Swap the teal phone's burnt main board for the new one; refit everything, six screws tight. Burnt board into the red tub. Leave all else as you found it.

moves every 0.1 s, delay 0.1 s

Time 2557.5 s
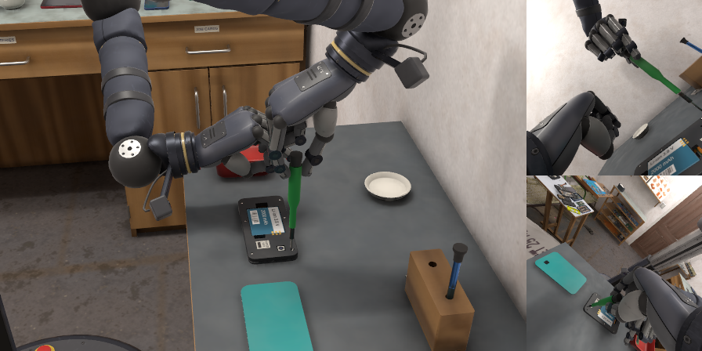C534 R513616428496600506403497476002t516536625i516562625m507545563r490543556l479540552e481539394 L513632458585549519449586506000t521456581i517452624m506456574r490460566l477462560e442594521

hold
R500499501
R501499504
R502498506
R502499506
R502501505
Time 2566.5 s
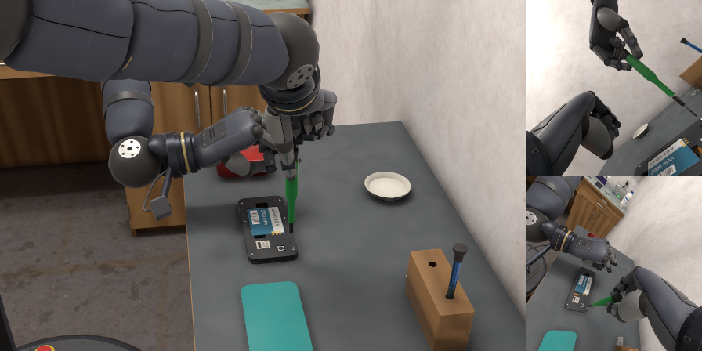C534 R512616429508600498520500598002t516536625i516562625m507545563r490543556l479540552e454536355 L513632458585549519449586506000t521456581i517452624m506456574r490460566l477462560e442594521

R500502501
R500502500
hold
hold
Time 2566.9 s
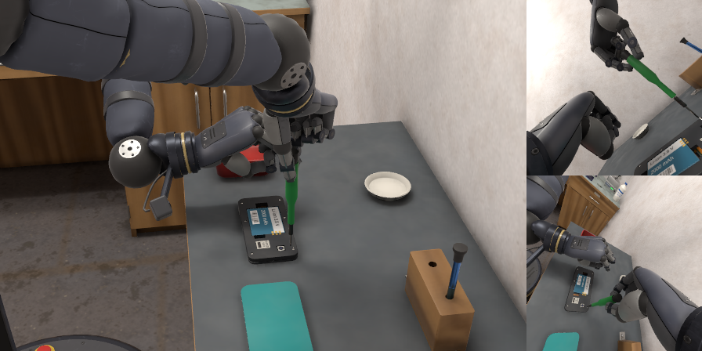C534 R512617429508600498524500597002t516536625i516562625m507545563r490543556l479540552e454536355 L513632458585549519449586506000t521456581i517452624m506456574r490460566l477462560e442594521

hold
hold
R500501501
hold
R500501500
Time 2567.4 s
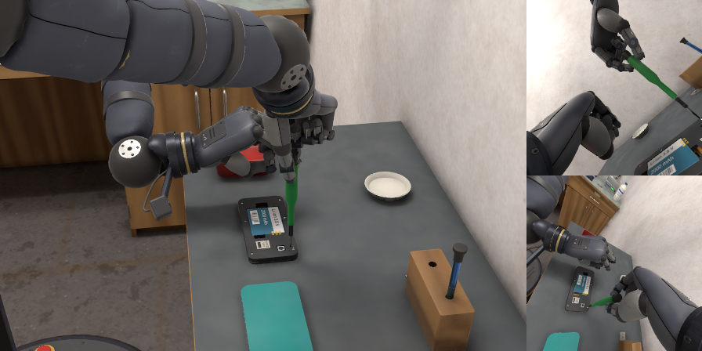C534 R512617429508600498524500597002t516536625i516562625m507545563r490543556l479540552e454536355 L513632458585549519449586506000t521456581i517452624m506456574r490460566l477462560e442594521

R501501500
hold
hold
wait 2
R501500500
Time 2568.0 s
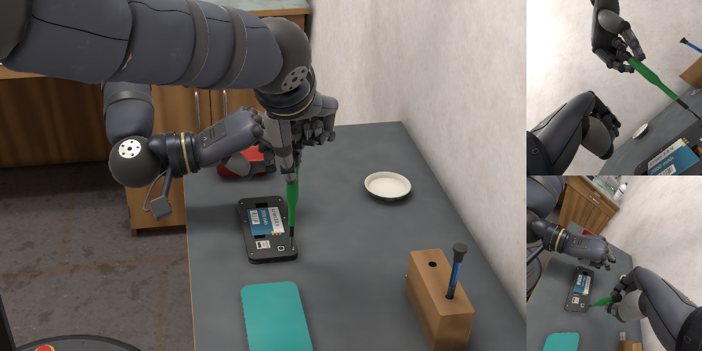C534 R512617429508600498524500597002t516536625i516562625m507545563r490543556l479540552e454536355 L513632458585549519449586506000t521456581i517452624m506456574r490460566l477462560e442594521

R502500499
hold
hold
hold
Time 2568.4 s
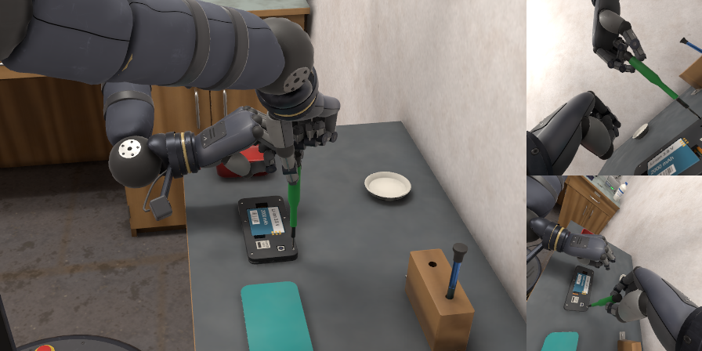C534 R512617429508600498524500597002t516536625i516562625m507545563r490543556l479540552e454536356 L513632458585549519449586506000t521456581i517452624m506456574r490460566l477462560e442594521

R501499500
R502499500
hold
R501500500
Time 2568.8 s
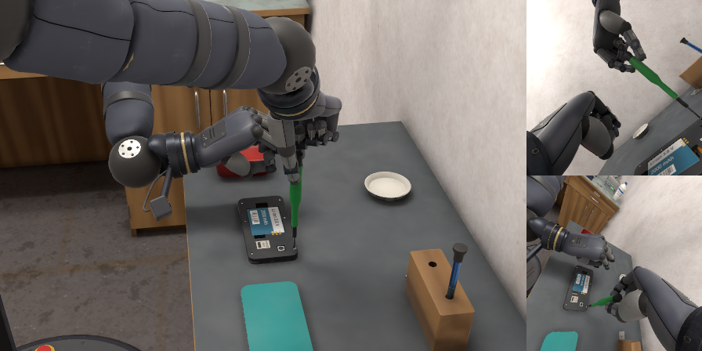C534 R513617429508600498524500597002t516536625i516562625m507545563r490543556l479540552e454536356 L513632458585549519449586506000t521456581i517452624m506456574r490460566l477462560e442594521

R501500500
hold
R501500500
hold
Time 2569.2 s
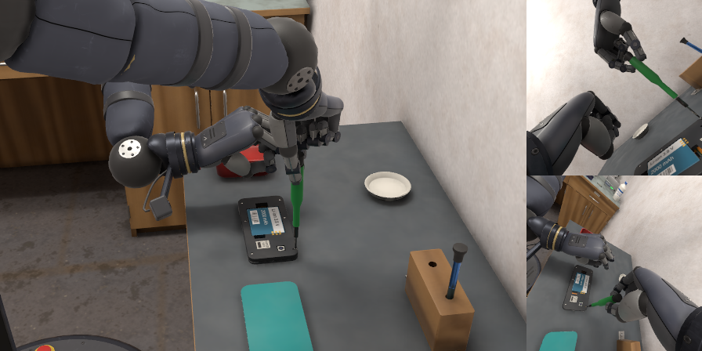C534 R513617429508600498524500597002t516536625i516562625m507545563r490543556l479540552e455536356 L513632458585549519449586506000t521456581i517452624m506456574r490460566l477462560e442594521

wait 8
R500499500
hold
R500498500
hold
R500498500
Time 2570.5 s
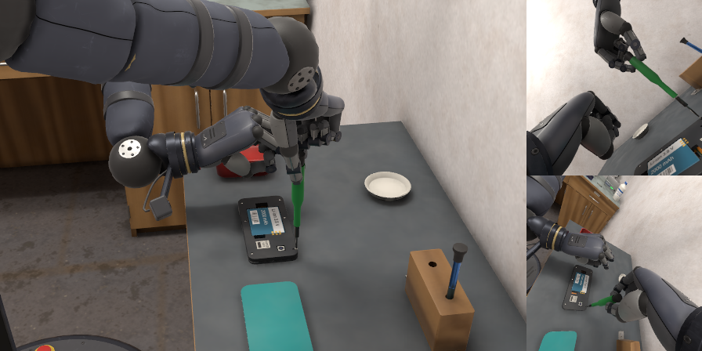C534 R514617429508600498524500597002t516536625i516562625m507545563r490543556l479540552e455536356 L513632458585549519449586506000t521456581i517452624m506456574r490460566l477462560e442594521

R499498500
hold
R499499500
hold
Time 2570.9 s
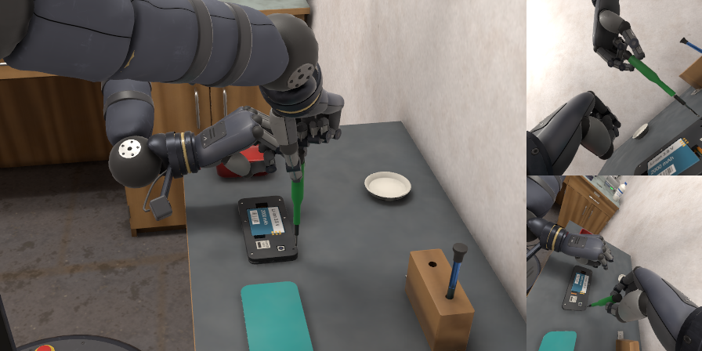C534 R513616429508600498524500597002t516536625i516562625m507545563r490543556l479540552e454536356 L513632458585549519449586506000t521456581i517452624m506456574r490460566l477462560e442594521

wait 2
R501500500
R502500500500501501500
R503499500501502503500
R504499500501502504500
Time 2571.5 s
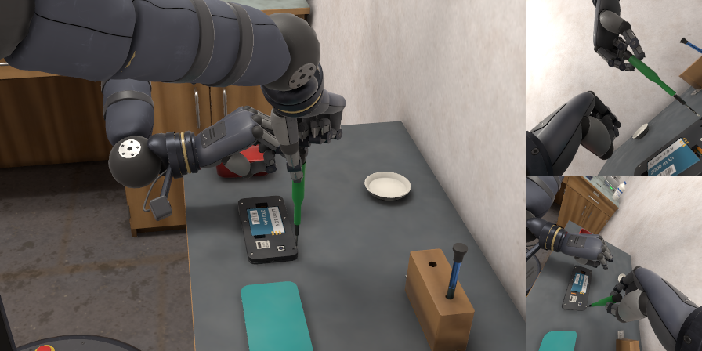C534 R514616429506600498526500597002t516536625i516562625m507545563r490543556l479540552e455536356 L513632458585549519449586506000t521456581i517452624m506456574r490460566l477462560e442594521

R505500499501502505500
R506500499501503505500
R508500498501504506500
R509499498501504507500
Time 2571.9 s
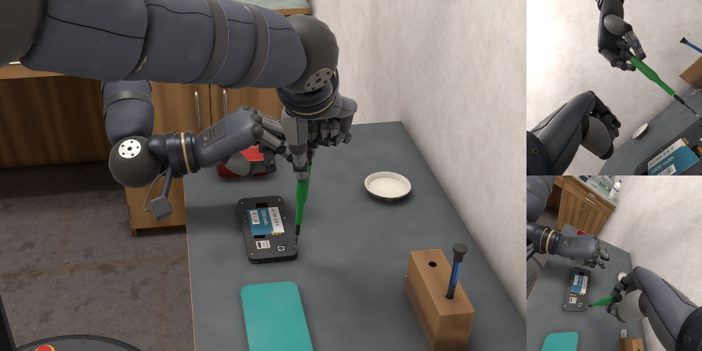C534 R516616428499600500529500596002t516536625i516562625m507545563r490543556l479540552e456537357 L513632458585549519449586506000t521456581i517452624m506456574r490460566l477462560e442594521

R509500498502504508500e509500508
R509500498502504509500
R510501497501505509500
R510502498501505509500
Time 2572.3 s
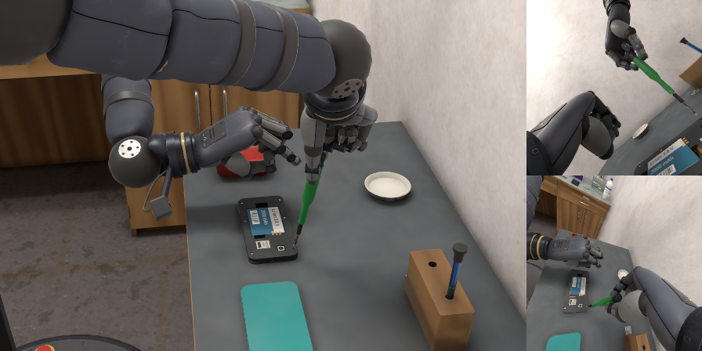C534 R520616427487599503535502594002t516536625i516562625m507545563r490543556l479540552e460537361 L513632458585549519449586506000t521456581i517452624m506456574r490460566l477462560e442594521

R510502497502505509500
R510503496502505509500
R510504496502505509500
R510504496501505509500
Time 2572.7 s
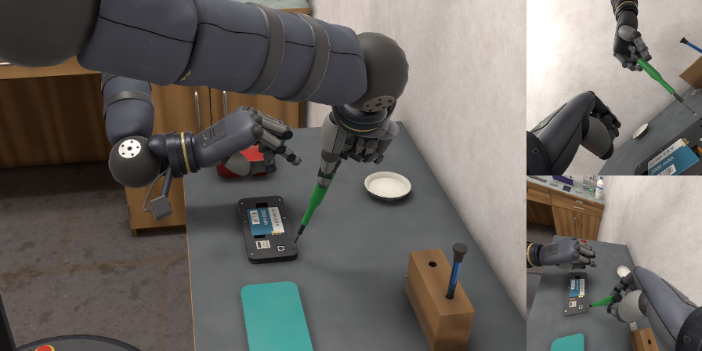C534 R523617426474596507541505591002t516536625i516562625m507545563r490543556l479540552e463540365 L513632458585549519449586506000t521456581i517452624m506456574r490460566l477462560e442594521

R509504496501505509500
R508504497501505509500
R507505496501505508500
R507504496501504507500
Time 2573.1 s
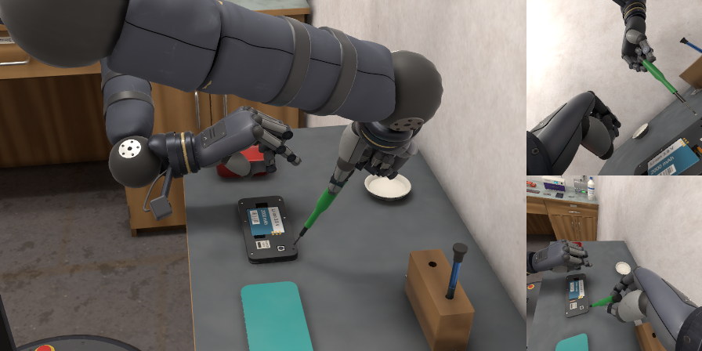C534 R527619424461591512548509587002t516536625i516562625m507545563r490543556l479540552e468544373 L513632458585549519449586506000t521456581i517452624m506456574r490460566l477462560e442594521

R506504497501503506500
R505504497501503506500
R504504497501503505500
R504503498501502504500
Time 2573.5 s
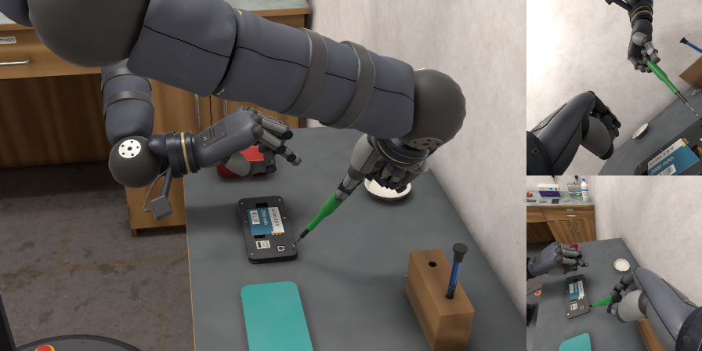C534 R529621423454587516551511585002t516536625i516562625m507545563r490543556l479540552e470546377 L513632458585549519449586506000t521456581i517452624m506456574r490460566l477462560e442594521

R503502499501502503500
hold
hold
hold
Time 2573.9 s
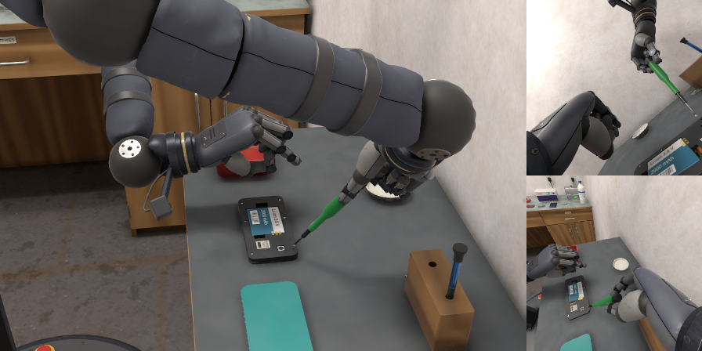C534 R530621422451585518552512584002t516536625i516562625m507545563r490543556l479540552e472547381 L513632458585549519449586506000t521456581i517452624m506456574r490460566l477462560e442594521

R500500499
R500501499
R499502500
hold
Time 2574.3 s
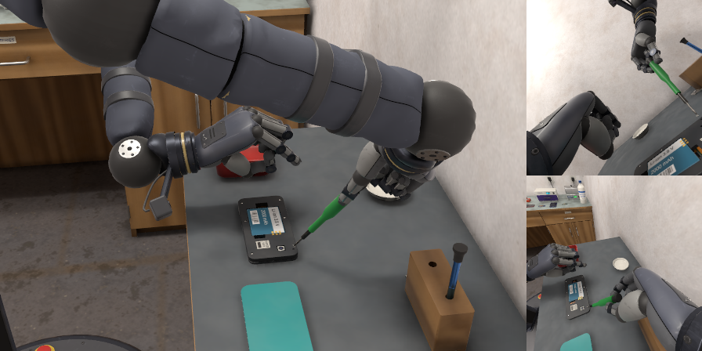C534 R530622422451586518552512584002t516536625i516562625m507545563r490543556l479540552e472547381 L513632458585549519449586506000t521456581i517452624m506456574r490460566l477462560e442594521

R499501500
R499501500
R500501500
hold
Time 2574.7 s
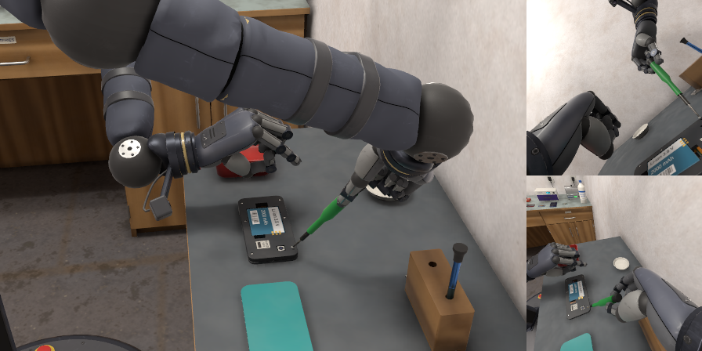C534 R529622422451586518552512584002t516536625i516562625m507545563r490543556l479540552e472548381 L513632458585549519449586506000t521456581i517452624m506456574r490460566l477462560e442594521

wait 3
R499500500
R499501501
hold
hold
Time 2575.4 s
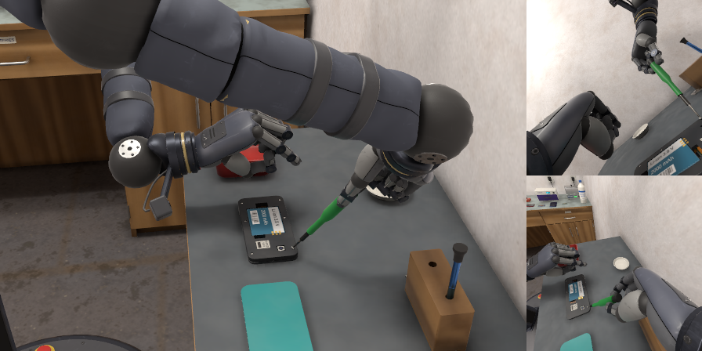C534 R529623422451586518552512584002t516536625i516562625m507545563r490543556l479540552e472548381 L513632458585549519449586506000t521456581i517452624m506456574r490460566l477462560e442594521

hold
hold
R500500500
hold
R500500500
hold
R501500500
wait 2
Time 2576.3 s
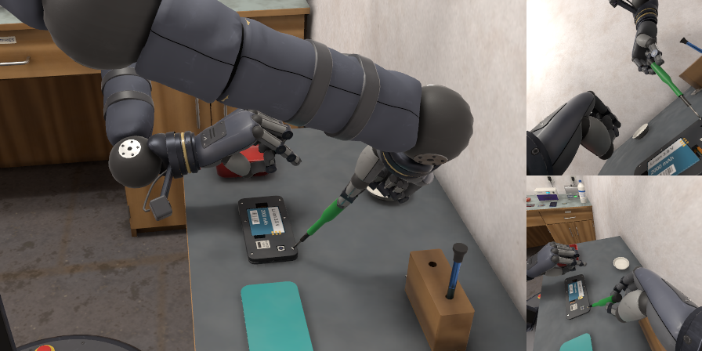C534 R530623422451586518552512584002t516536625i516562625m507545563r490543556l479540552e472548381 L513632458585549519449586506000t521456581i517452624m506456574r490460566l477462560e442594521

hold
hold
R500500499
hold
hold
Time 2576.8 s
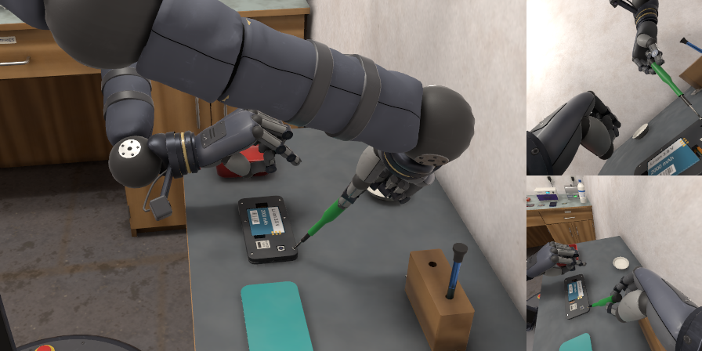C534 R530623422451586518552512584002t516536625i516562625m507545563r490543556l479540552e472548382 L513632458585549519449586506000t521456581i517452624m506456574r490460566l477462560e442594521

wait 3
R499499500
R499498501
hold
R500498500
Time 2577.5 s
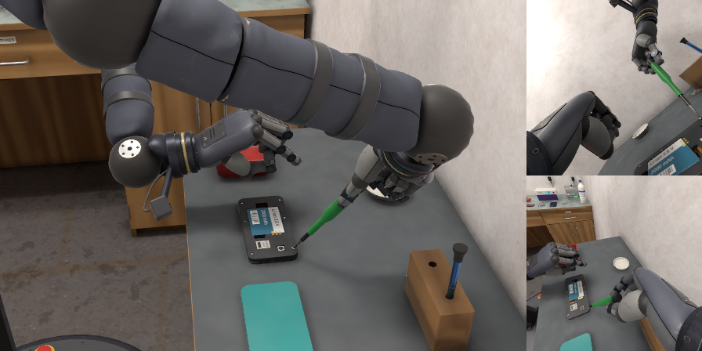C534 R530622422451586518552512584002t516536625i516562625m507545563r490543556l479540552e472548381 L513632458585549519449586506000t521456581i517452624m506456574r490460566l477462560e442594521

R500497500
R500497500
hold
hold
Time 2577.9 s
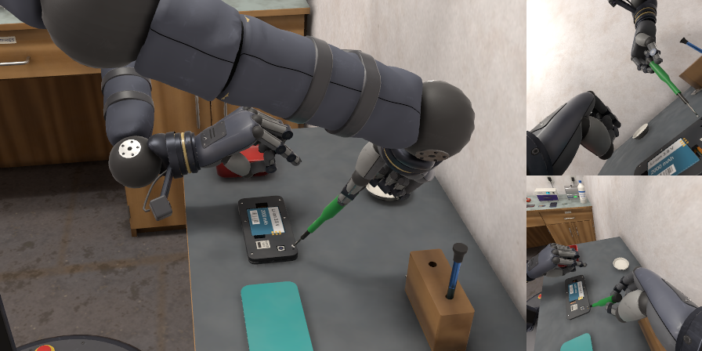C534 R530622422451586518552512584002t516536625i516562625m507545563r490543556l479540552e472547381 L513632458585549519449586506000t521456581i517452624m506456574r490460566l477462560e442594521

R499499501500499500500
R499499501500498500500
R499498502500496498500
R499497503501495497500
R498497504501493496500
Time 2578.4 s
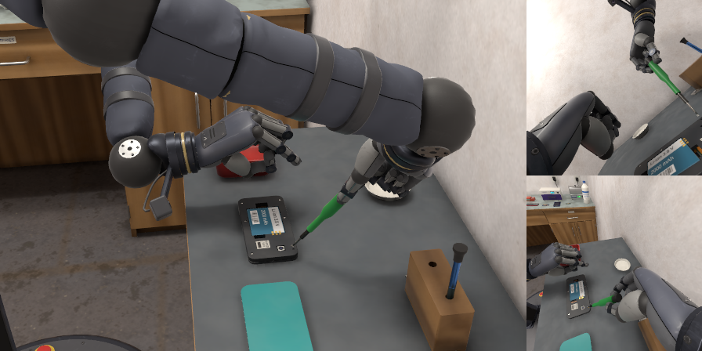C534 R529621423453587516548511587002t516536625i516562625m507545563r490543556l479540552e472547381 L513632458585549519449586506000t521456581i517452624m506456574r490460566l477462560e442594521

R497497504501492496500
R496496505502490495500e501495499
R496496506502489494500
R495496505502488493500
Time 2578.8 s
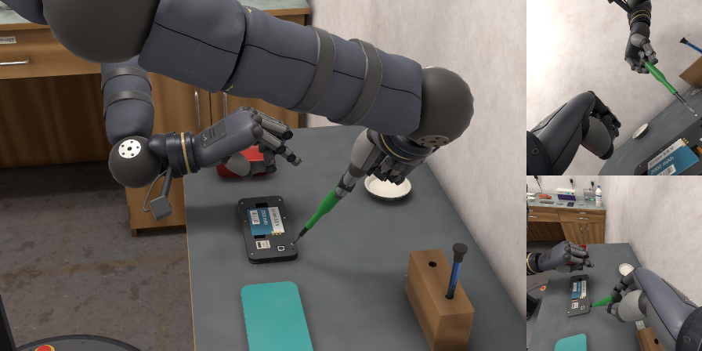C534 R528620424456589512538506592002t516536625i516562625m507545563r490543556l479540552e472546380 L513632458585549519449586506000t521456581i517452624m506456574r490460566l477462560e442594521

R494495505502487493500
R493495505502486493500
R493495506502486492500
R492496505502485492500
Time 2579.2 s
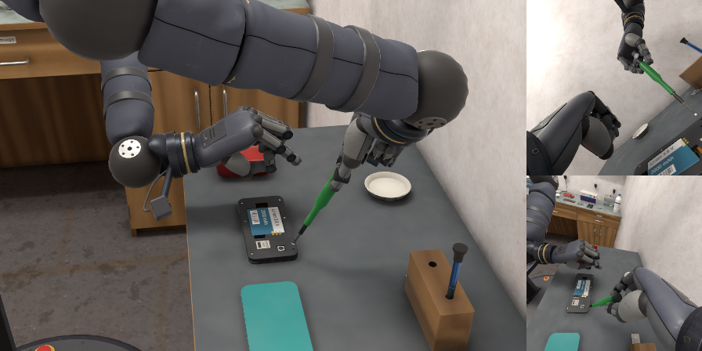C534 R526618427465593506519501598002t516536625i516562625m507545563r490543556l479540552e472545379 L513632458585549519449586506000t521456581i517452624m506456574r490460566l477462560e442594521

R492496505502484492500
R491496505502484492500
R491496504502485492500e497495494
R490497503503485492500e498495494
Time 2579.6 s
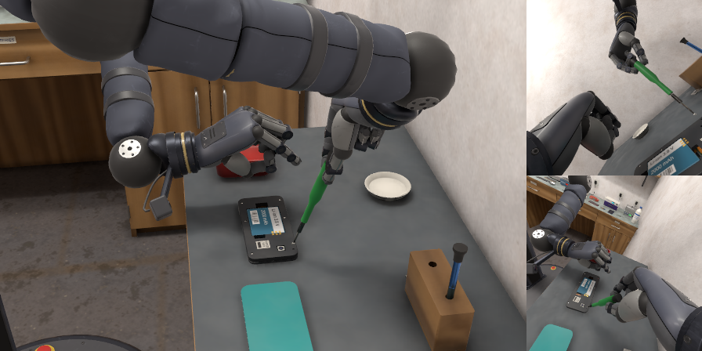C534 R522616429477597502493497600002t516536625i516562625m507545563r490543556l479540552e471544377 L513632458585549519449586506000t521456581i517452624m506456574r490460566l477462560e442594521

R490497502503484492500
R490498502502484492500
R491498501502485492500
R491498501502486492500
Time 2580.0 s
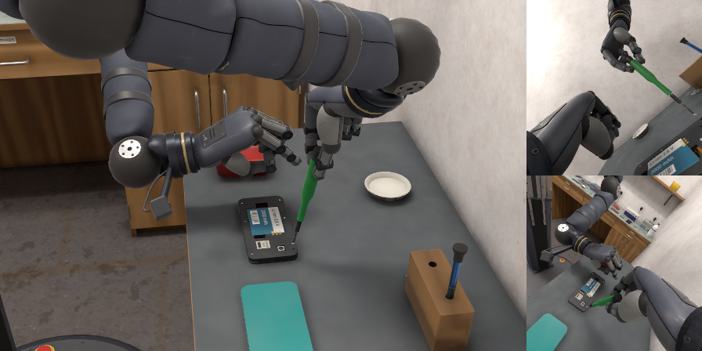C534 R519616429488599501472496596002t516536625i516562625m507545563r490543556l479540552e470543375 L513632458585549519449586506000t521456581i517452624m506456574r490460566l477462560e442594521

R491499500502487493500
R492499499502488494500
R493499499502489494500
R493500500502490494500
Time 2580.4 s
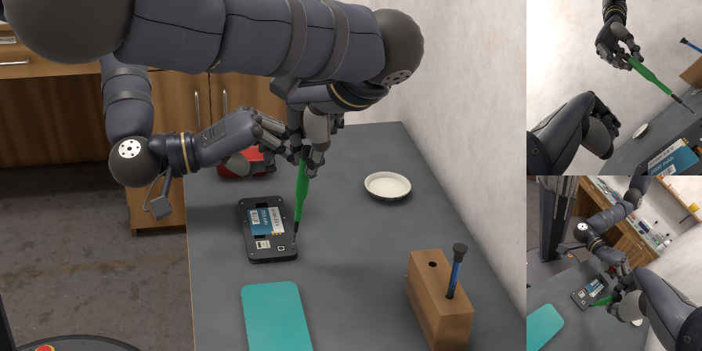C534 R516615429498600502454497589002t516536625i516562625m507545563r490543556l479540552e468542372 L513632458585549519449586506000t521456581i517452624m506456574r490460566l477462560e442594521

R494500500501491495500
R495500499501492496500
R496500499501494497500
R497500499500496498500e500496498
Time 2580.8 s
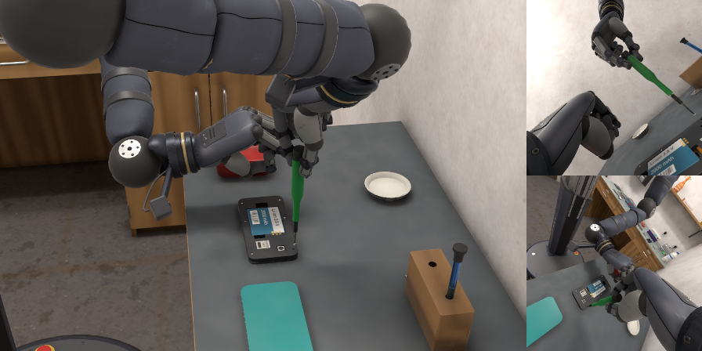C534 R514615429506600505442499581002t516536625i516562625m507545563r490543556l479540552e466542370 L513632458585549519449586506000t521456581i517452624m506456574r490460566l477462560e442594521

R498500500500497499500
hold
hold
hold
R500501500
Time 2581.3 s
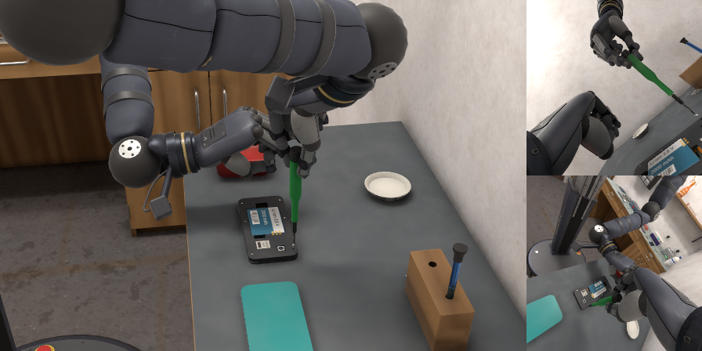C534 R513615429506600505440500580002t516536625i516562625m507545563r490543556l479540552e466542369 L513632458585549519449586506000t521456581i517452624m506456574r490460566l477462560e442594521

R500502500
R500502500
R500502501
R500502501
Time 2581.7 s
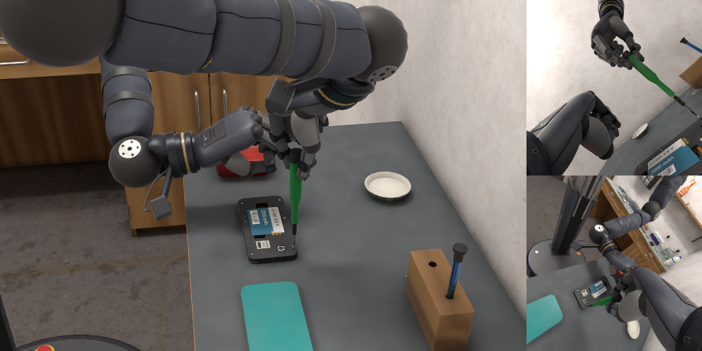C534 R513616429506600505440500580002t516536625i516562625m507545563r490543556l479540552e466542370 L513632458585549519449586506000t521456581i517452624m506456574r490460566l477462560e442594521

hold
hold
R500500500
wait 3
R500500500
R500501500
hold
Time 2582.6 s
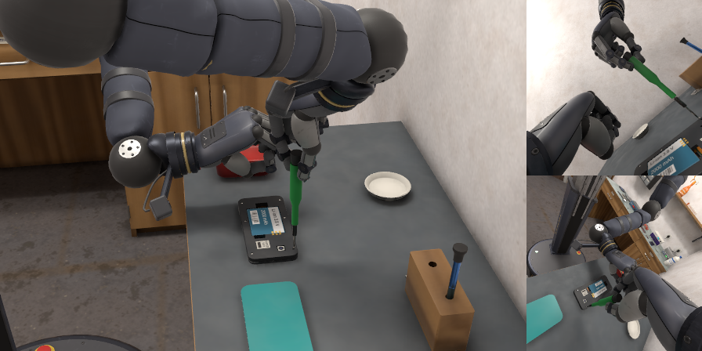C534 R513617429506600505440500580002t516536625i516562625m507545563r490543556l479540552e467542370 L513632458585549519449586506000t521456581i517452624m506456574r490460566l477462560e442594521

hold
R500500500
hold
hold
R500500500
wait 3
R500500500
hold
hold
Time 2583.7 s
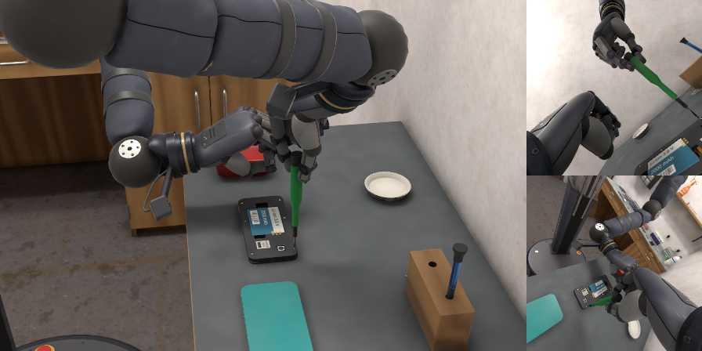C534 R514617429506600505440500580002t516536625i516562625m507545563r490543556l479540552e467543370 L513632458585549519449586506000t521456581i517452624m506456574r490460566l477462560e442594521

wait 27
R500500501
hold
R501500501
hold
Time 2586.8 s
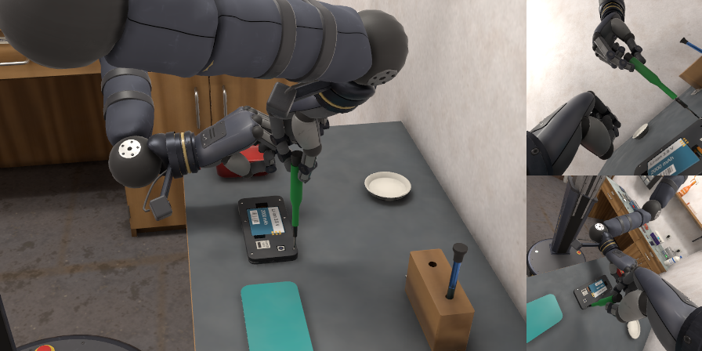C534 R514617429506600505440500580002t516536625i516562625m507545563r490543556l479540552e467543370 L513632458585549519449586506000t521456581i517452624m506456574r490460566l477462560e442594521

hold
hold
R500500501
hold
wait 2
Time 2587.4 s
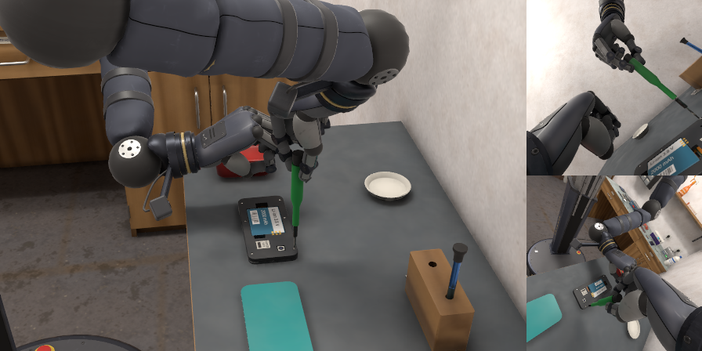C534 R514617430506600505440500580002t516536625i516562625m507545563r490543556l479540552e467543371 L513632458585549519449586506000t521456581i517452624m506456574r490460566l477462560e442594521

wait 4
R500499499
hold
hold
hold
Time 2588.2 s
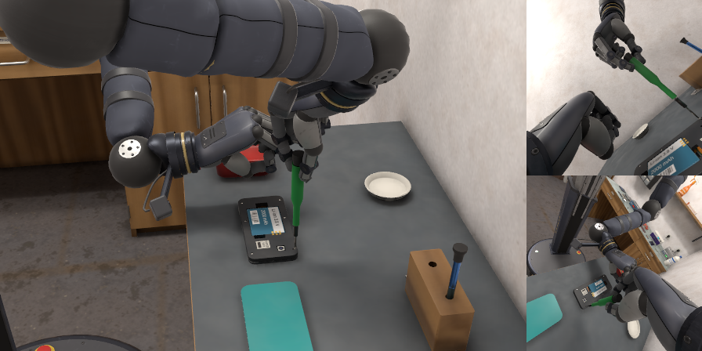C534 R514617429506600505440500580002t516536625i516562625m507545563r490543556l479540552e467543371 L513632458585549519449586506000t521456581i517452624m506456574r490460566l477462560e442594521

hold
R500500501
hold
R500500501
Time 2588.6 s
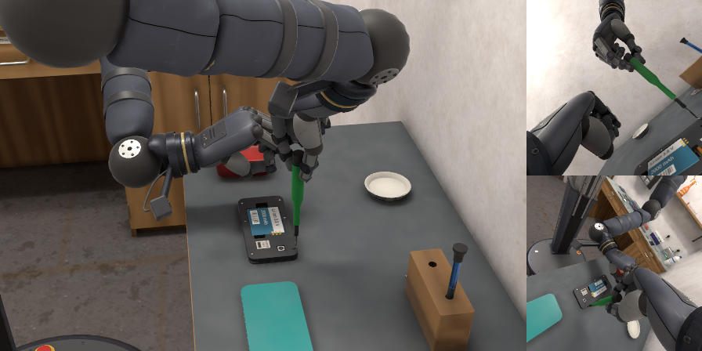C534 R514617430506600505440500580002t516536625i516562625m507545563r490543556l479540552e467543371 L513632458585549519449586506000t521456581i517452624m506456574r490460566l477462560e442594521

hold
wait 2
R500499500
hold
R499499499
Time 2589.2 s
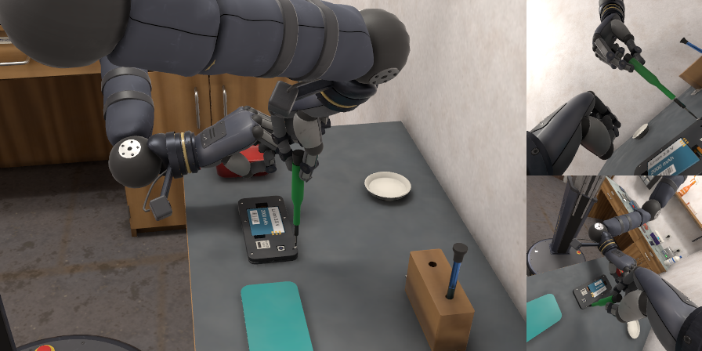C534 R514617430506600505440500580002t516536625i516562625m507545563r490543556l479540552e467543371 L513632458585549519449586506000t521456581i517452624m506456574r490460566l477462560e442594521

hold
R499500499
hold
hold
hold
